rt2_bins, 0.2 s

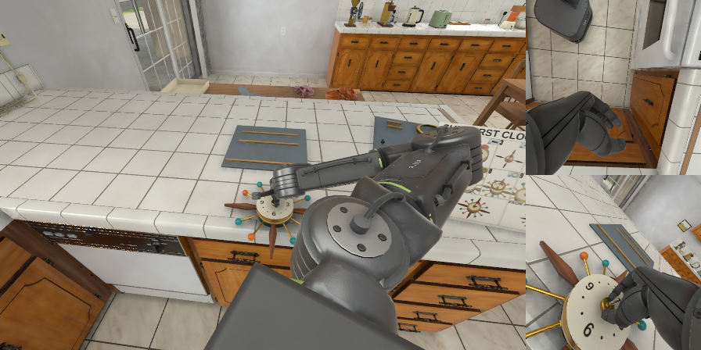R 272 -494 68, 0 0 -100, 55 -84 0, 9, tips 11 24 105, 13 54 105, 5 38 53, -8 34 48, -18 34 44. L 382 715 170, 28 85 -44, 16 41 90, 21, tips 10 -18 104, 17 -47 105, 0 -56 107, -8 -34 51, -18 -31 46. Base. Head -62 43. Camera 91 -72 605, 35 -64 -68, -88 -47 0

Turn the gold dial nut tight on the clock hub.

0 128 128 128 128 128 128 255 128 125 129 128 131 129 128 128 128 127 129 127 128 128 128 128 128 128 128 128 128 189 128 128 128 128 128 128 128 128 128 128 128 128 128 128 128 128 128 128 128 128
